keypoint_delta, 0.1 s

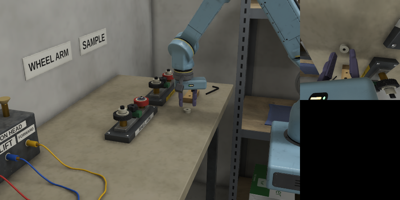R 101 450 1135, 0 100 0, -100 0 -1, 34. Camera 1337, -1 36 93, 100 3 0

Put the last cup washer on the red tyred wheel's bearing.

R501505501499500500499500500
